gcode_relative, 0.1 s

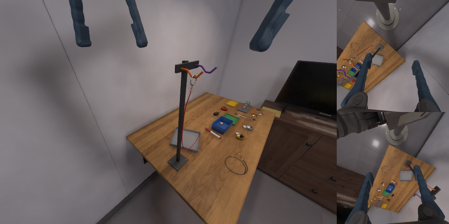R 290 -178 605, 0 0 -100, 11 99 0, 124. L 389 147 605, 0 0 -100, 11 99 0, 124. Camera 109 6 607, 84 5 -54, 6 -100 0

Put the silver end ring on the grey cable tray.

T1 G91 G1 X0.1 Y0.7 Z0.1 A1.4 B1.1 C-0.4 S124.0
